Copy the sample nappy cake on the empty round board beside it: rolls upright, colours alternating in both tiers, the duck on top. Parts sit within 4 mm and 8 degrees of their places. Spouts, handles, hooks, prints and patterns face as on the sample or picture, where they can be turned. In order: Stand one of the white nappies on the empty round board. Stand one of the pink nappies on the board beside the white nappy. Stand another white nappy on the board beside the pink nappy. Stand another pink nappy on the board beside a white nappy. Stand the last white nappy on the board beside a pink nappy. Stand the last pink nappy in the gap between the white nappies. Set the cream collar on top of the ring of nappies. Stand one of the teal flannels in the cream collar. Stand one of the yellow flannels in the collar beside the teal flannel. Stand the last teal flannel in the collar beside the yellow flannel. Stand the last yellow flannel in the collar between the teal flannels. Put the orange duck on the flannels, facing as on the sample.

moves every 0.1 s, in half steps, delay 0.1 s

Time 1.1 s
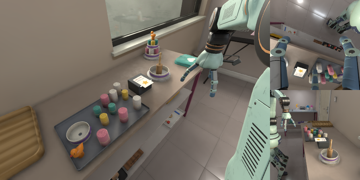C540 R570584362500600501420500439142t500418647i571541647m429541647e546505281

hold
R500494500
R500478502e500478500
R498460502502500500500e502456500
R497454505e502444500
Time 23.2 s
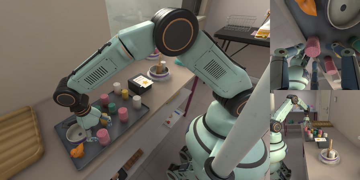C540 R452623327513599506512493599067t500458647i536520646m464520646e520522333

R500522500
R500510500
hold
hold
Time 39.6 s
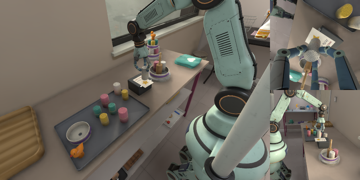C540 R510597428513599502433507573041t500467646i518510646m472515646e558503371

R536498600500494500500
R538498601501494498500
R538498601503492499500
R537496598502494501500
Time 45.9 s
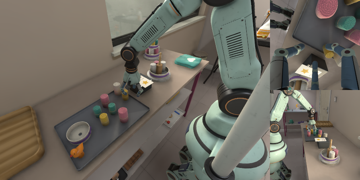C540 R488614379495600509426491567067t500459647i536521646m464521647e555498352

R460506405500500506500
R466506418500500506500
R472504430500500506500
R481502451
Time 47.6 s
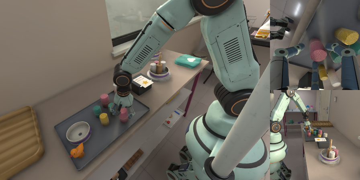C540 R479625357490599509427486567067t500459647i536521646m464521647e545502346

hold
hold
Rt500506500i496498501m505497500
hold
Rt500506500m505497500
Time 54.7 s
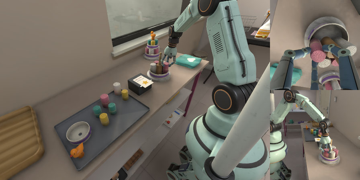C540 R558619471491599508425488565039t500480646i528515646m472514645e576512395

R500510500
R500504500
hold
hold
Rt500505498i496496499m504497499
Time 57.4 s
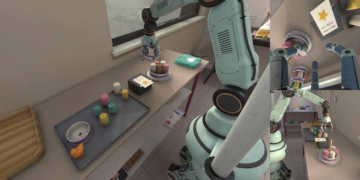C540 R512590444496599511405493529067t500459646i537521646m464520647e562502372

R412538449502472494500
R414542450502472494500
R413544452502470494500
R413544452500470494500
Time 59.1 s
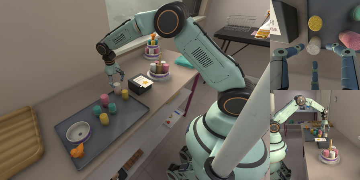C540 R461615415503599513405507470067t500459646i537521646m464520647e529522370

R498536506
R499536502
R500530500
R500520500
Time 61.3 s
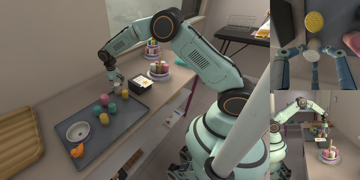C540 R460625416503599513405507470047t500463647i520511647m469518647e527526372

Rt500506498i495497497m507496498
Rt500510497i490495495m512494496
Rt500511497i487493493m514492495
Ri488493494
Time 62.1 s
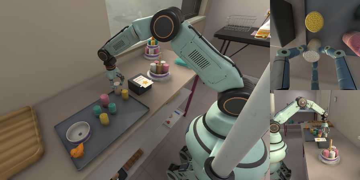C540 R460622416503599513405507470041t500467646i518510646m472516646e528524371

R516426508
R532414518
R552418527
R568432535
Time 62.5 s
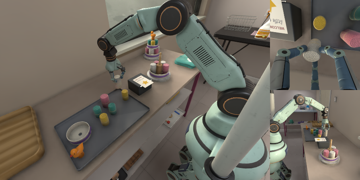C540 R465606419503599513405507470040t500467646i518510646m473515646e536516370

R581450542
R588464546
R591476548
R595486549
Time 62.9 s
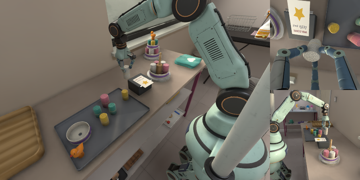C540 R484596428503599513405507470040t500467646i518510646m473515646e549507370

R595492549500498500500
R593498548
R593500548
R593500548
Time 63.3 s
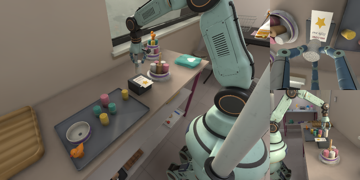C540 R505595439502599513405506469040t500467646i518510646m473515646e559503371

R595502549
R596502547
R596502547499500497500
R593502548i488494495m511496497
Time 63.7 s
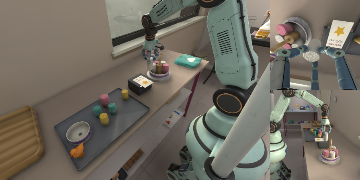C540 R525595449502599513405506469040t500468646i518510646m473515646e567501374

R588502546
R576500538
R558500529
R538500520
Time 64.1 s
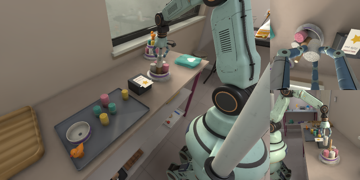C540 R543595458503599513405506469039t500468646i518510646m473516646e572501377

R520500509
R508500503
hold
R500500500500498500500
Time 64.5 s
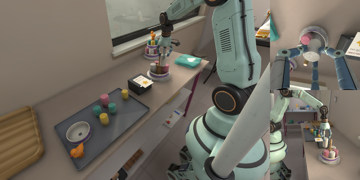C540 R547595460503599513405507469039t500468646i518510646m473516646e573501378

hold
hold
R500506500
R500512500
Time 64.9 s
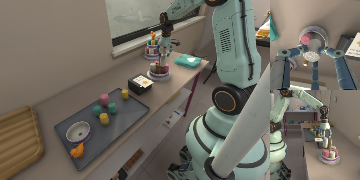C540 R547595460503599513405507468039t500468646i518510646m473516646e573501378

R500514500
R500514500
R501516498
R501518498
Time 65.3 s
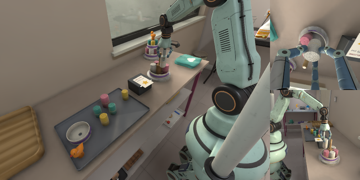C540 R547599460503599513405507468039t500468646i518510646m473516646e572502379

R500524500
R500530500
R500536500
R500540500
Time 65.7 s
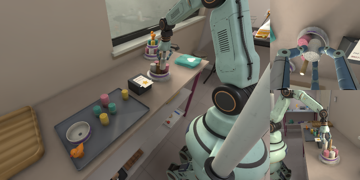C540 R547605460503599513405507468039t500468646i518510646m473516646e571503381

R500542500
R500542500
R498540499
R498538499
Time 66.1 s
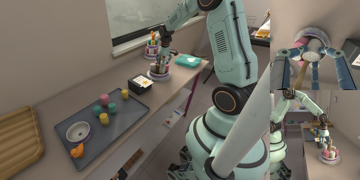C540 R547614460503599513405507468039t500468646i518510646m473516646e570506385

R500532500
R500524500
R501518498
R501512498
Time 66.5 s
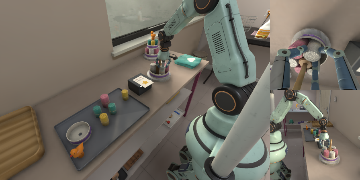C540 R547620460503599513405507468039t500468646i518510646m473516646e569508387

Ri488495494m510494496
hold
hold
Rt500504499i494497497m505497498
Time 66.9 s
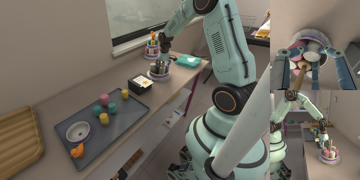C540 R547621460503599513405507468039t500468646i517510646m473515646e569508387

R500498500t500501500i501500500m500501500
Rt500498500i502501500m499502500
R500496500t500496500i504502500m497502500
R500494500t500491500i513507500m493504500
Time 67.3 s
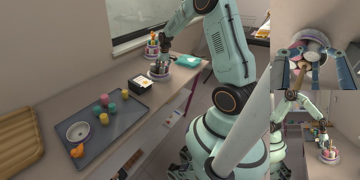C540 R547621460503599513405507468045t500465646i520511646m471517646e569508387

R500492500t500491500i515509500m493504500
R500488500t500496500m496502500
R499482502t500501500
R498468499
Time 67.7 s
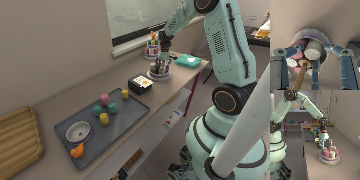C540 R547618460503599513405507468064t500459646i534520646m465520646e569507386

R495456496t500502501
R488458492m500500501
R483472488
R488486492
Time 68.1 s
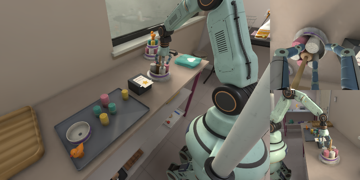C540 R545610458503599513405507468064t500460647i535520646m465520647e570504382

R497496497500498500500
hold
hold
R483496488502500501500t500497500i502501501m498501500
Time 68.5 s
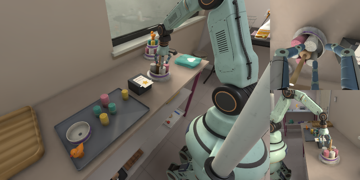C540 R545609458503599513406507468064t500461647i535520646m465520647e570504381

R464492475502498501500
R443494456502494501500
R428500445503492499500i501501500
R420502439503492499500
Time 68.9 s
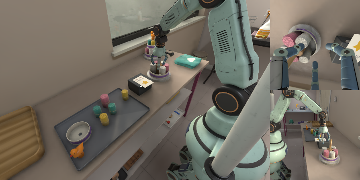C540 R533608449502599515407508464068t500458647i537521647m464521647e567502376

R415504436502492501500
R414504433502492501500
R412506430502492501500
R412506432504492501500
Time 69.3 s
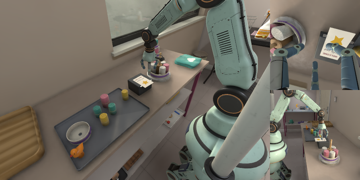C540 R514609435502598518409509459069t500458647i537522647m463521647e561501370

R412506432504492501500
R414506433501492503500
R414504433501492503500
R414504433502490501500
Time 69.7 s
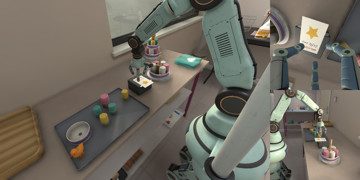C540 R495610420500598520412509454069t500458647i537522647m463521647e553503365

R414506433502490501500
R412506432502492501500
R413506435502492501500
R413506435504492501500
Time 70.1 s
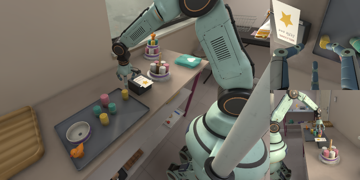C540 R476612405499598522415511448069t500458647i537522647m463521647e543507361

R414506433504492501500
R414506431502492501500
R415506434502492501500
R425506443504492501500
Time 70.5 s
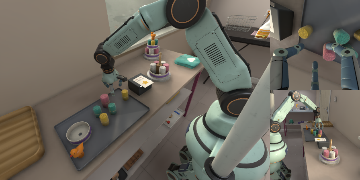C540 R457613390498597524418512444069t500458647i537522647m463521647e532513356

R438504452502494501500
R457502466502496501500
R475502480
R488500492499498502500
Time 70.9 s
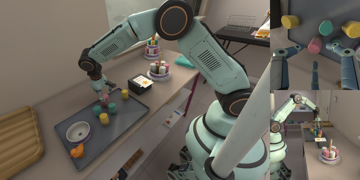C540 R447613382497597526420513441069t500458647i537522647m463521647e526518352

hold
hold
hold
R500518500
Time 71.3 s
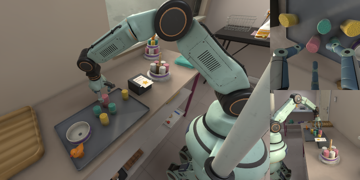C540 R446613382496597525420512441069t500458647i537522647m463521647e526518352

R500536500
R501546498
R501546498
R501536498
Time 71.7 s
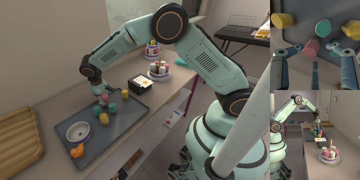C540 R446622382496597526420513441069t500458647i537522647m463521647e523521353

R500524500
R500512500
hold
hold
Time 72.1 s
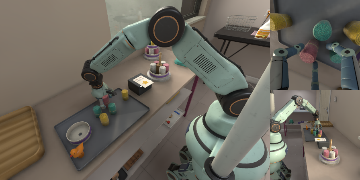C540 R446625382496597525420512441069t500458647i537522647m463521647e522523353

Rt500506500i495497500m505497500
hold
Rt500506500i495497500m505497500
Rt500506500i495497500m505497500
Rt500506500i495497500m505497500
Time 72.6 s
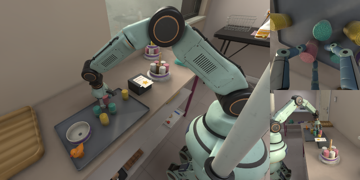C540 R446625382496597525420512441056t500465647i531518647m468519647e522523353

Rt500500499i495497500m500499500
Rt500499499i495497499
Ri495497499m500499499
Ri495497500
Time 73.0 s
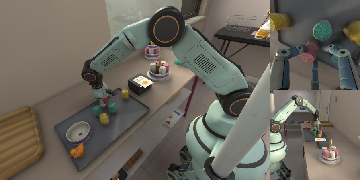C540 R446625382496597525420512441052t500464646i525515646m468518647e522523353

hold
Ri496498500
Ri496497500
Ri496497500
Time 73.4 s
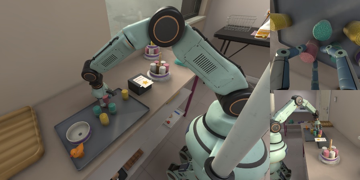C540 R446625382496597525420512441048t500464646i521512647m469518647e522523353

Ri496497500
Ri495498500
Ri495498500
Ri495498500
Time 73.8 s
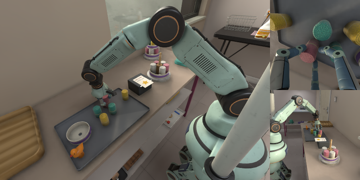C540 R446625382496597525420512441044t500464646i515509647m469518647e522523353

Ri495497500
Ri495497500
Ri499499499m501499500
Rt500505499i496497497m506496498
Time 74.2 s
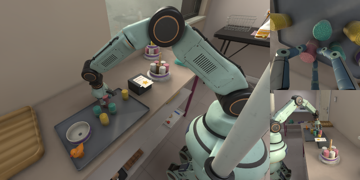C540 R446625382496597525420512441040t500464646i510506647m469518647e522523353

Rt500509498i492495495m511493497
Rt500510497i490494494m513492496
Rm510492497
R500498500t500510497m510491496
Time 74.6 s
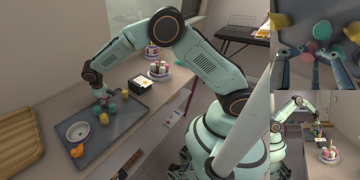C540 R446625382496597525420512441032t500467646i506503643m473517646e522523353

R500488500i494497497
R500474500
R503452503
R509432510
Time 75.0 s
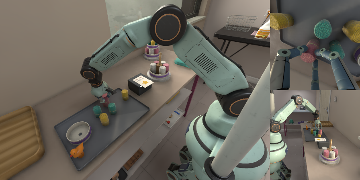C540 R446620382496597525420512441031t500468646i506504644m473516646e524520353

R525420524501504498500
R543420539501510498500
R559432555498518499500t500508498i493496496
R568452565497522501500
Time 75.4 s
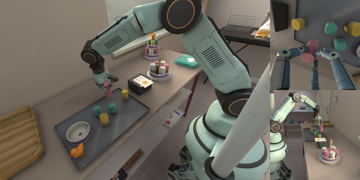C540 R455603390498597525416512447030t500469646i506504644m473516646e534512355

R574468571498524499500
R578478573498524499500
R580488573498524499500
R580494573501524498500
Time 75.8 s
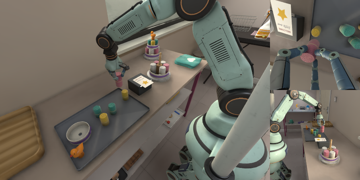C540 R472598406502597523408511463030t500469646i506504644m473515646e544506360

R581496576501524498500
R581496576501524498500
R579496575501524498500
R579496575501524498500
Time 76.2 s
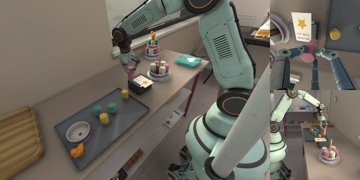C540 R490598423507597522403511480030t500469646i506504644m473515646e551503365

R580496573500522500500i494495496m510494497
R580498573501522498500
R580498573503524499500
R579496575503524499500
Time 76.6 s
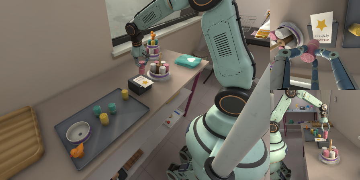C540 R508597439511597521401511498030t500469646i506503644m473515646e557503370

R582496574503524499500
R578498573503524499500
R568496565503520499500
R558498552503516497500
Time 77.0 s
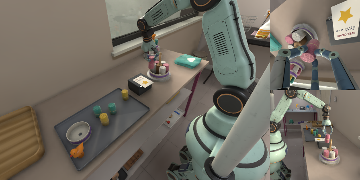C540 R525596455514597520402511515030t500469646i506503644m473515646e561504377

R540498536503512497500
R524498521501508498500
R511498510
Rm509495497
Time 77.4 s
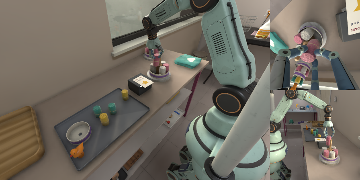C540 R531596460517597519403513521030t500469646i506503644m473515646e563505380

hold
hold
R500506500502498501500
R502510501500494500500
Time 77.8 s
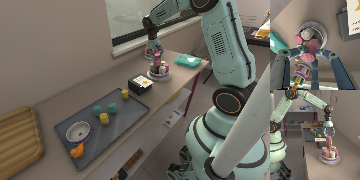C540 R531596460516597520403512520030t500469646i506503644m474515646e563505380

R503512499500492500500
R502514501500494500500
R500516500500496500500
R500520500
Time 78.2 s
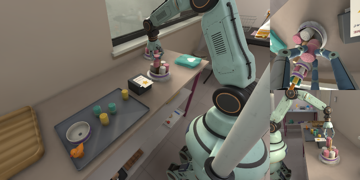C540 R531600460516597520402512516030t500469646i506503644m474515646e562506380

R500524500
R500528500
R500536500t500505499i497497498m504497499
R501542498
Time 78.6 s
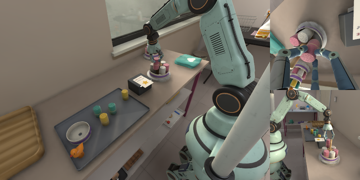C540 R531606460516597520402512516030t500468646i506503644m473516646e561507382

R501542498i496497498
R500542500
R500540500
R500538500
